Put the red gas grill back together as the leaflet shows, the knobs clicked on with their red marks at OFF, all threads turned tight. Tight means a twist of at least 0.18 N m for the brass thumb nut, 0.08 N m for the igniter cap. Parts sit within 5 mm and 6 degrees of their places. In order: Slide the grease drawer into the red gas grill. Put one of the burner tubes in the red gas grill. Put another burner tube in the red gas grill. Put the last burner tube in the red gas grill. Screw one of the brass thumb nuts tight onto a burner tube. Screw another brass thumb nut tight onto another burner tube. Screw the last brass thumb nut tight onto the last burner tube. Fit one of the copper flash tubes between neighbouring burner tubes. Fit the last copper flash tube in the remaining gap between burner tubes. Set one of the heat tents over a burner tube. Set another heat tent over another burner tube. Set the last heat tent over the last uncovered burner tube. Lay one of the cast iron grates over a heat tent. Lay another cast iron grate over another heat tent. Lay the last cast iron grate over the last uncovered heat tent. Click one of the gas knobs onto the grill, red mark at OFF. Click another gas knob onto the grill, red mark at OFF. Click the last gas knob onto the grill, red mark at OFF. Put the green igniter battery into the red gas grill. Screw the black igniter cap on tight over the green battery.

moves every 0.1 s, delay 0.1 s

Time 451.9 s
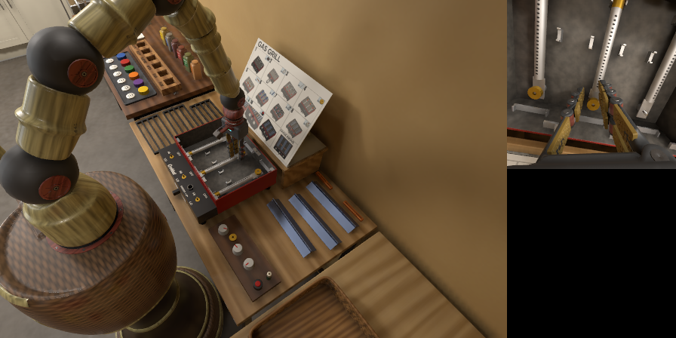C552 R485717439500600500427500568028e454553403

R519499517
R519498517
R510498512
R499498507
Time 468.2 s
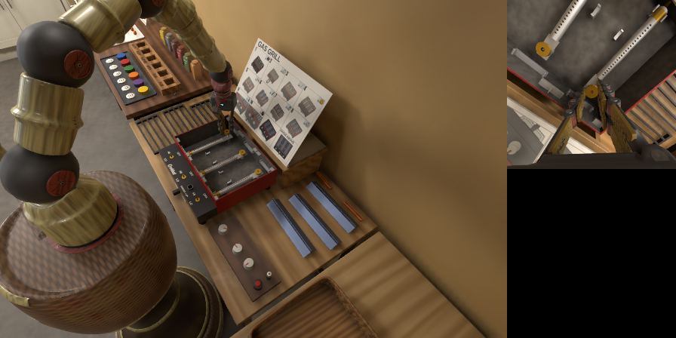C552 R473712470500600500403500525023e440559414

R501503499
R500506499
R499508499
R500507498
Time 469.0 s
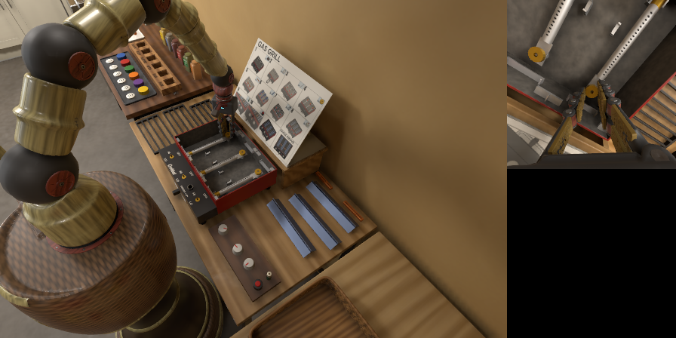C552 R473716470500600500410500543023e442562415

R500501499501557500500
R500501499501538500500
R500501499501517500500
Re506502508
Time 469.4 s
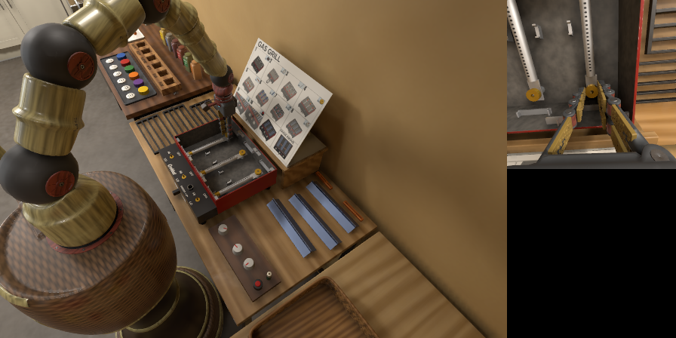C552 R473716470500600500452500588023e442562415

hold
hold
hold
R501501499500500500510
R501501499500500500505
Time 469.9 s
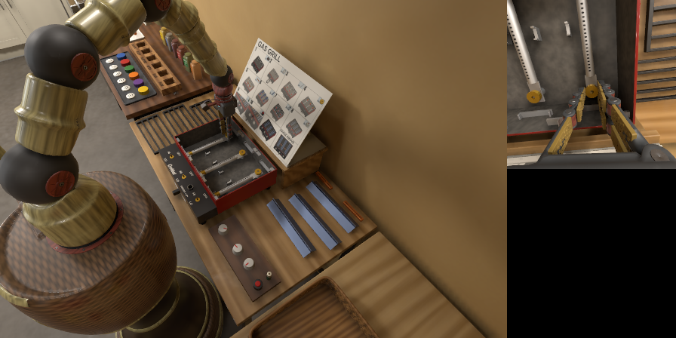C552 R473716470500600500454500589023e442562416

hold
hold
hold
hold
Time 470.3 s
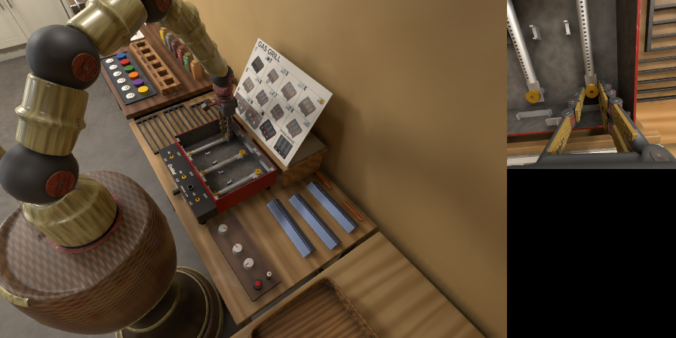C552 R474717470500600499453500589028e442562416

R496497497501494500500
R490496496501484500500
R486496492500477500500
R485496485500477500500
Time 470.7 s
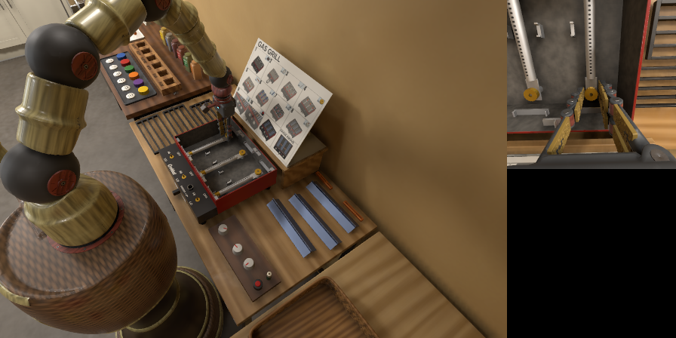C552 R472717469500600500442500581029e441561416

R489497482500483500500
R497498485
R507499496
R514499507
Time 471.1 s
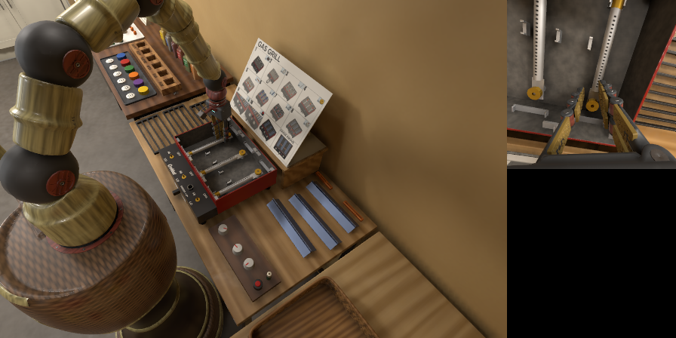C552 R468716464500600500427500569028e440558414

R517499514
R520499517
R514499513
R503498510
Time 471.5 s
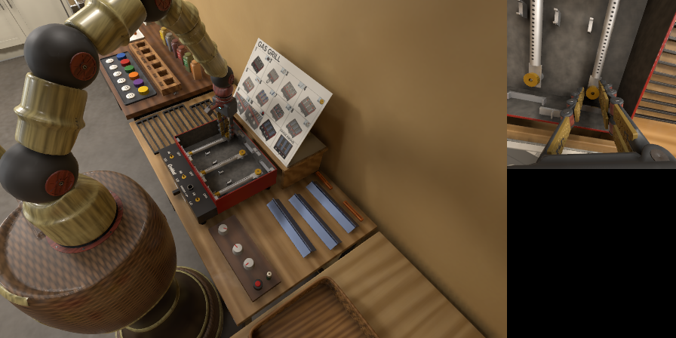C552 R474717470499600500427500569029e443562415

R493498502
R486498493
R483498484
R481498480
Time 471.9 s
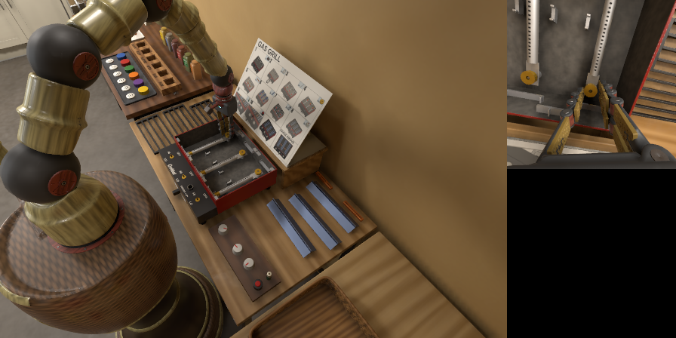C552 R472717470500600500427500569029e442562416

R487498481
R497499486
R508499496
R514499507
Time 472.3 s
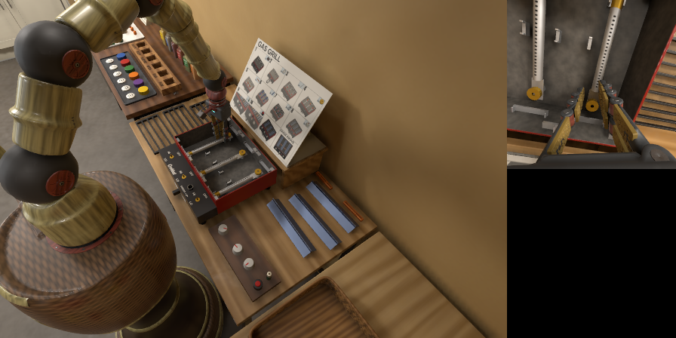C552 R468717464500600500427500569028e440558414

R517498514
R519498517
R514498513
R503498509
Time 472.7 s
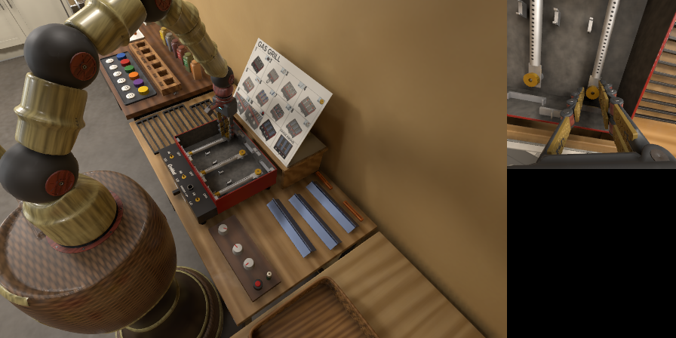C552 R474717470499600500427500569029e443562415

R493498502
R486498493
R484498485
R482498480
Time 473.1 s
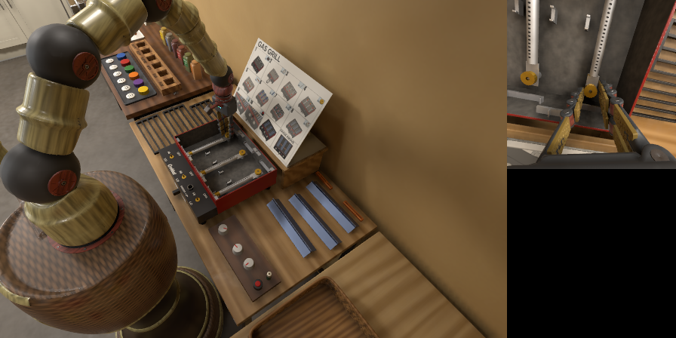C552 R472717470500600500428500569029e442562416

R486498481
R496498487
R507499496
R515499507
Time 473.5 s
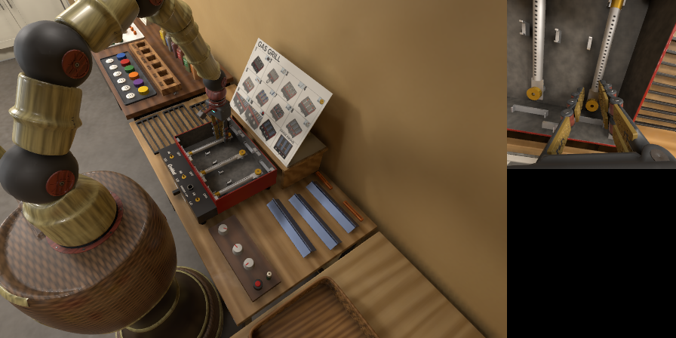C552 R468716464500600500427500569028e440558414

R517499514
R519498517
R514498513
R503498509
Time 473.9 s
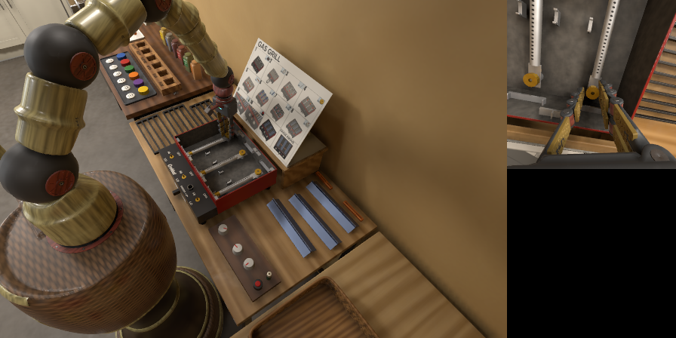C552 R474717470499600500427500569029e442562415

R493498502
R486498493
R484498485
R482498480
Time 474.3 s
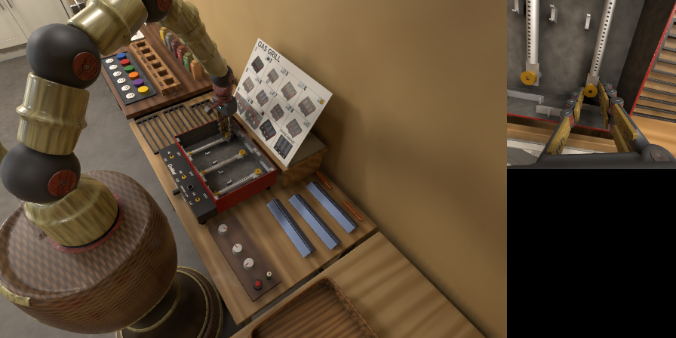C552 R472717470500600500428500569029e442562416

R487498481
R496498486
R507499496
R514499507
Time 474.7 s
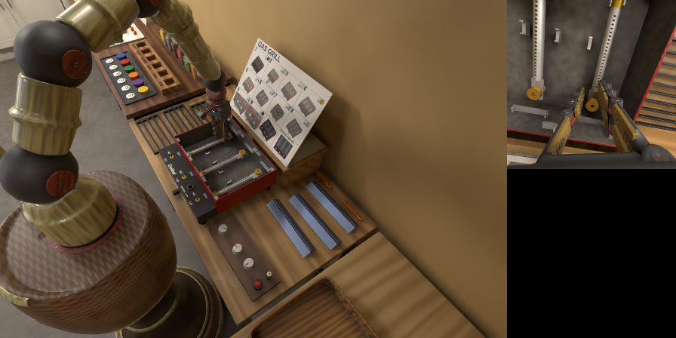C552 R468717464500600500427500569028e440559414

R517499514
R519499516
R516498511
hold
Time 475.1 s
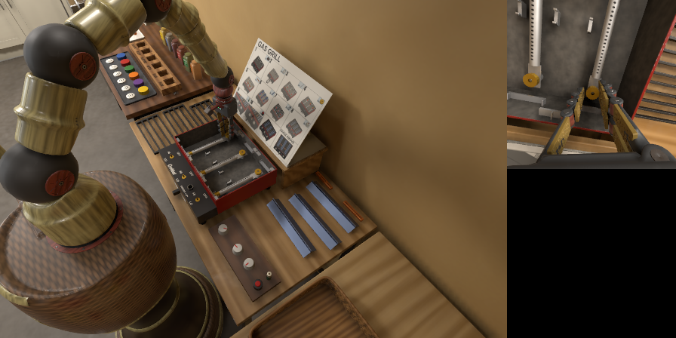C552 R474717470499600500427499569029e442562415

R503497499500500499500
hold
hold
R498497501
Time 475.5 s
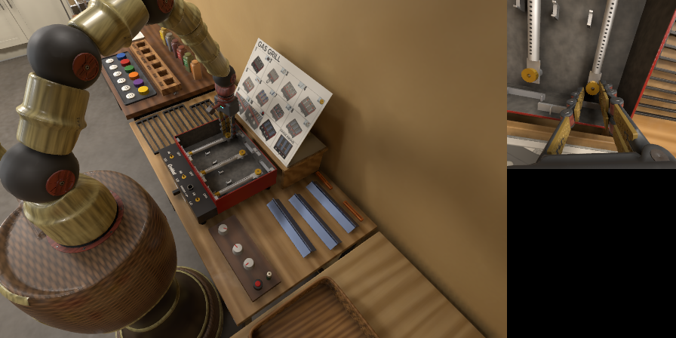C552 R475717471500600500427500569029e443563416

R495497503
R489498498
R485499489
R482499481
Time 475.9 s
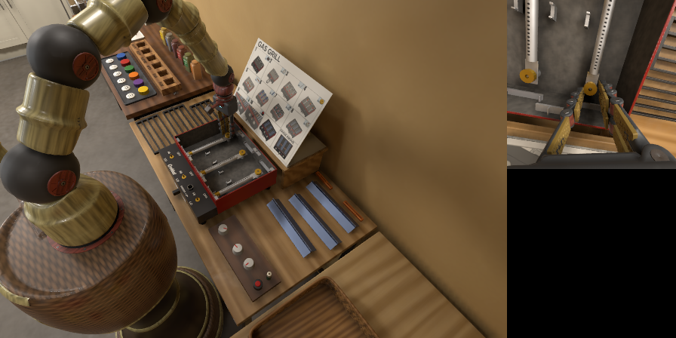C552 R473717471500600500427500569029e442563416

R483499479
R491498483
R502498491
R511499502
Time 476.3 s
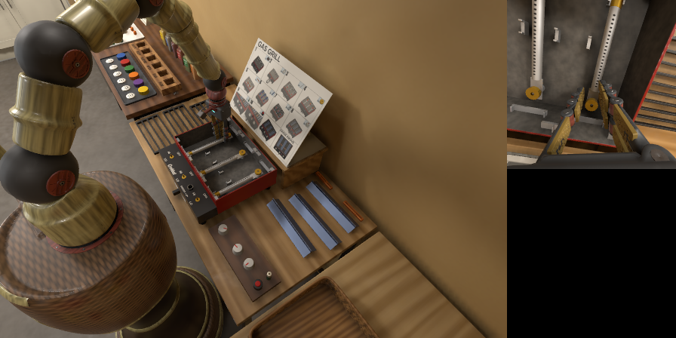C552 R468717464501600500427500569028e439559414

R516499511
R518499516
R517499515
R509498511
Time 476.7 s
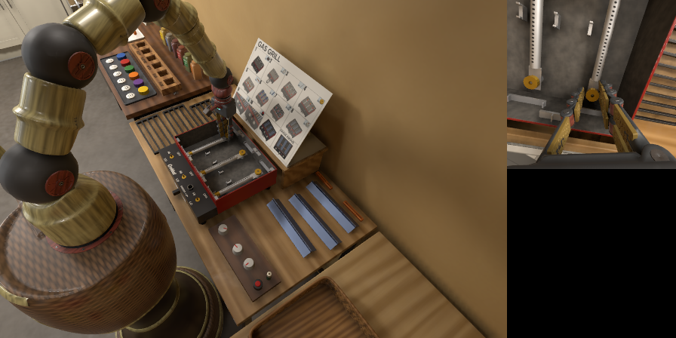C552 R473717469500600500427500568028e442562415

R498498506
R489498498
R484498489
R482498481
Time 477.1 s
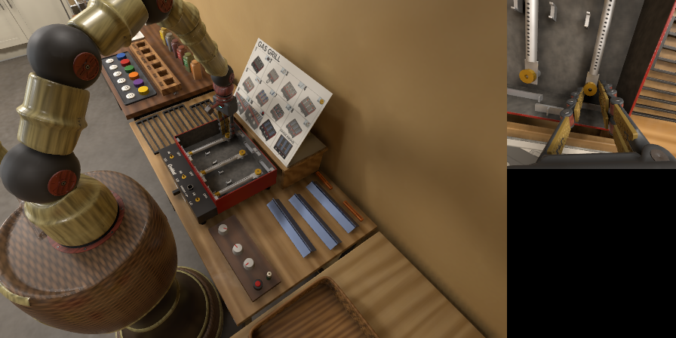C552 R473717471500600500427500569029e442563416

R483498480
R491498484
R502499491
R511499501
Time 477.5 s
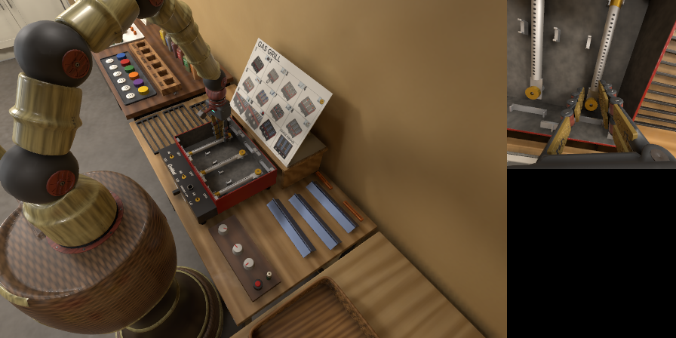C552 R468717464501600500427500569028e439559414

R516499510
R518498516
R517498515
R509498512
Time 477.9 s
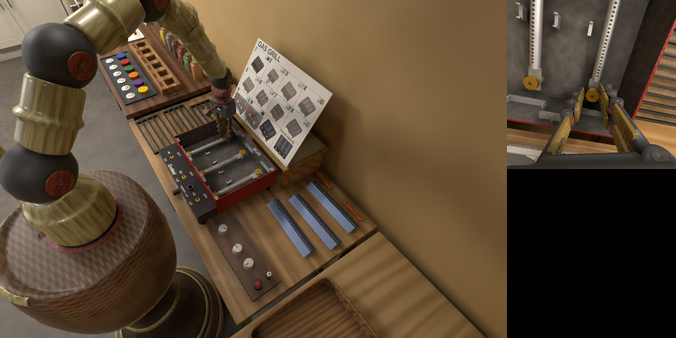C552 R473717469499600500427500568028e442562415

R498498507
R490498498
R485498488
R482498481
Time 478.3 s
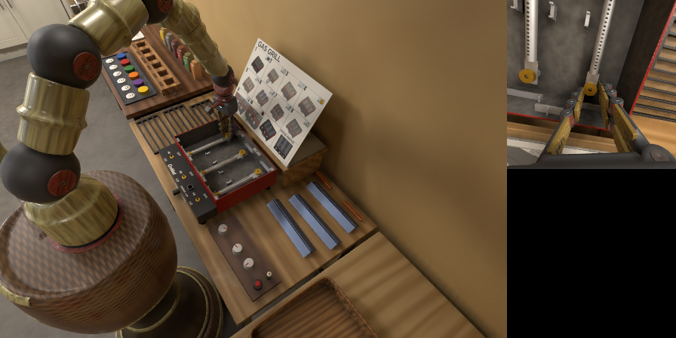C552 R473717471500600500427500569029e442563416

R483498480
R491498484
R502498490
R511498501
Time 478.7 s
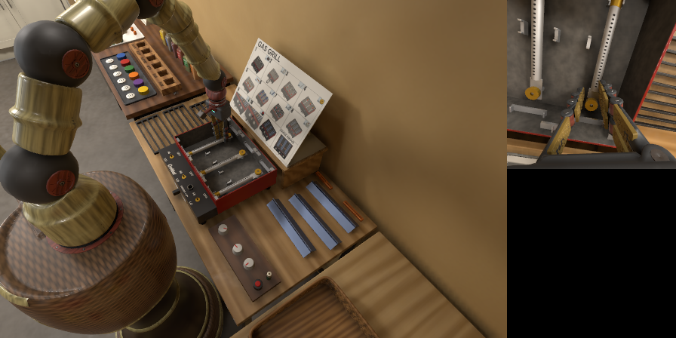C552 R468717464501600500427500569028e439559414

R516498511
R518499517
R518499516
R509498511
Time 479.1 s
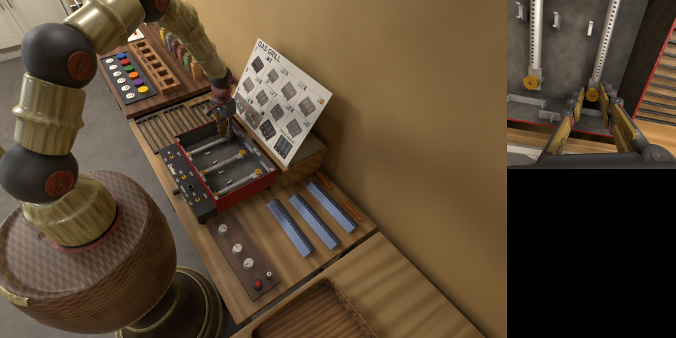C552 R473717469499600500427500568028e442562415

R498498507
R489498497
R484498488
R482498481
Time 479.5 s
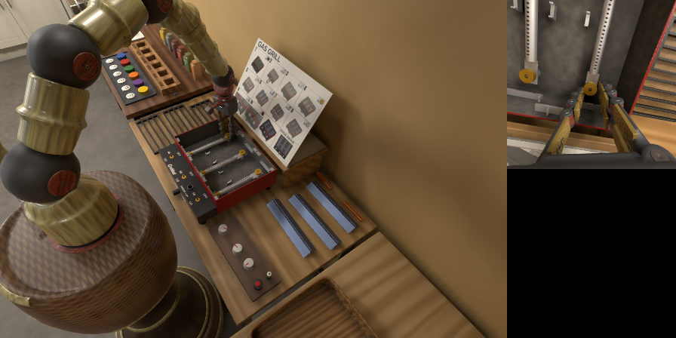C552 R473717471500600500427500569029e442563416

R483498480
R492498484
R502499490
R512498502
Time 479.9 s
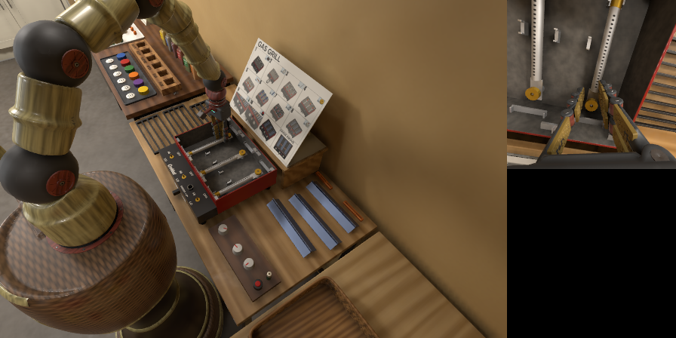C552 R468717464501600500427500569028e439559414

R516499511
R518498517
R518498515
R512498508
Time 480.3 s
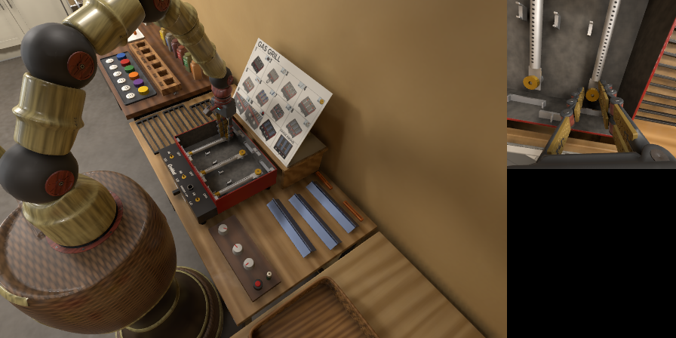C552 R473717469500600500427500568028e442562415

hold
R502498498
hold
hold
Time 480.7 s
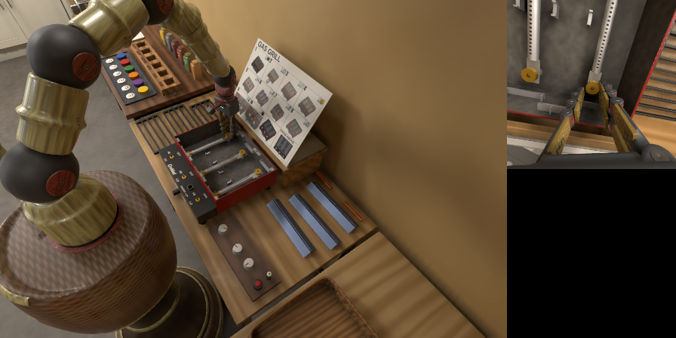C552 R475717471499600500427500569029e443563416

R498498501
R494498503
R489498497
R485498488
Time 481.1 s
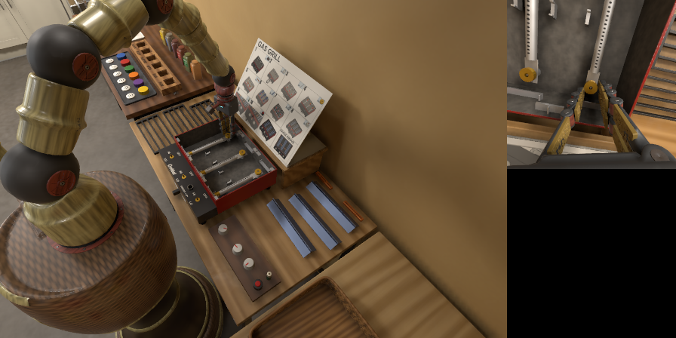C552 R474717472500600500427500569028e442563416

R482498481
R483498480
R490498483
R501498490
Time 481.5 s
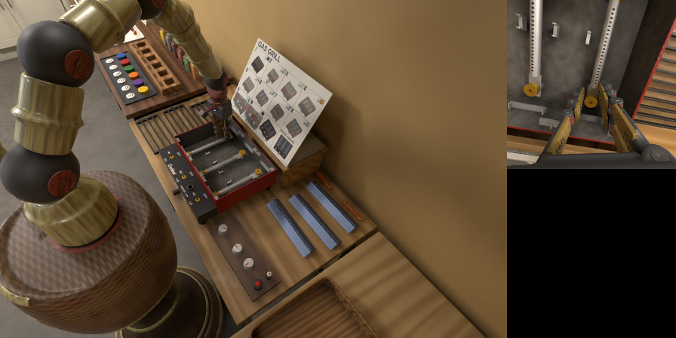C552 R468717465500600500427500569028e440560415

R511498502
R516499511
R520499518
R523499521501499499500
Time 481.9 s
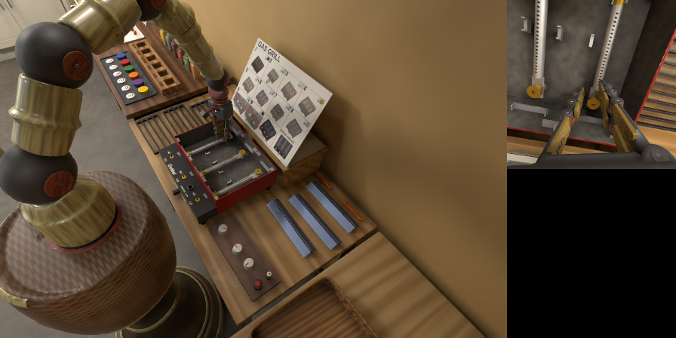C552 R471717466499600500427500568029e441560414

R509501509500492499500
R499499501501482498500
R495499497501470498500
R495499496501463499485
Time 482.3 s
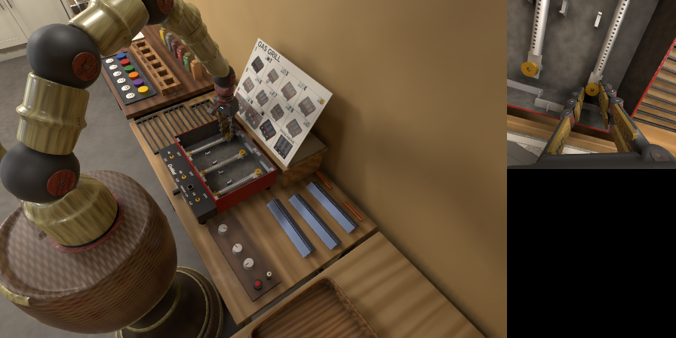C552 R474717471500600500417500556028e443563416

R497499497500473500500
R499499497500488500500
hold
hold
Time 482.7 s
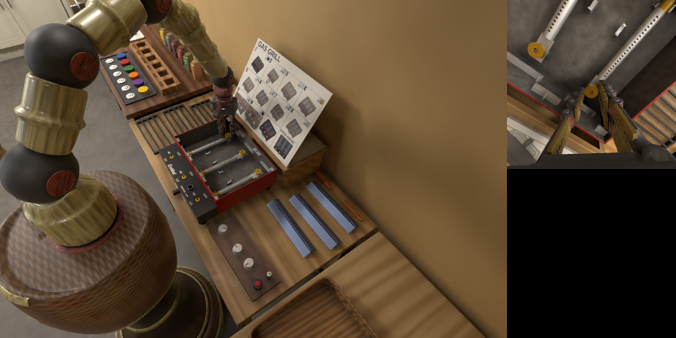C552 R473717470500600500404500528028e442563416

hold
hold
hold
hold
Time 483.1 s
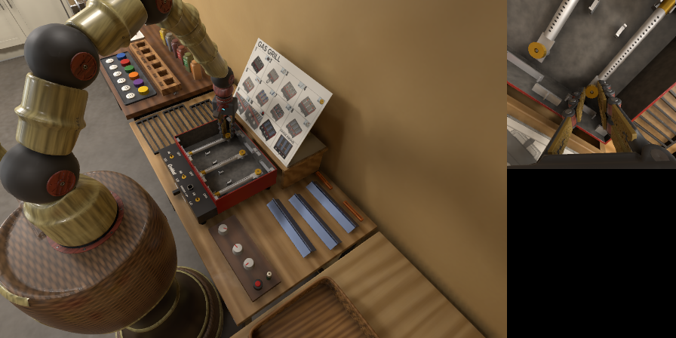C552 R473717470500600500404500528023e442563416

R499499499
R499499499500502500500
R499499499500511500500
R499499499500523500500
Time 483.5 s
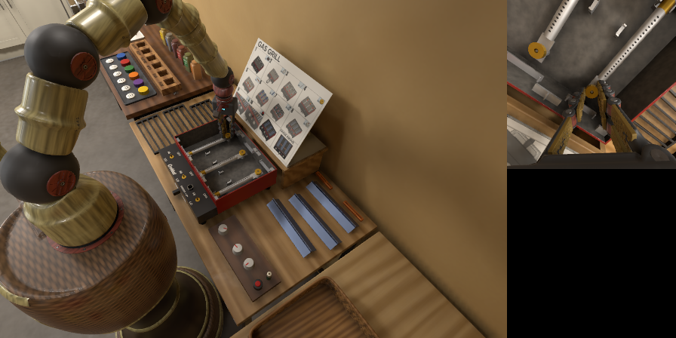C552 R473717470500600500404500529023e442563416

R499499499500533500500
R499499499501537500500
R499499499501537500500
R500499500501532500500
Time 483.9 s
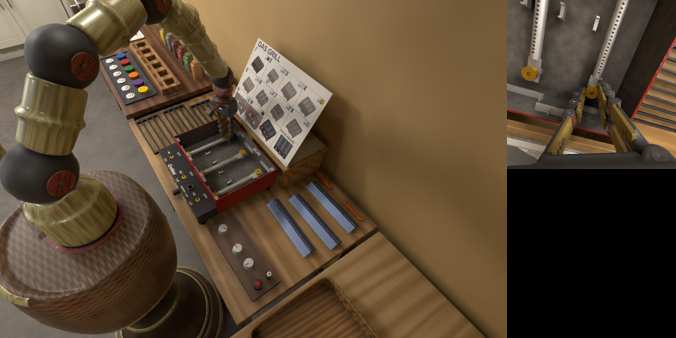C552 R473718470500600500425500566023e442563416

R501498500500521500500
hold
hold
hold
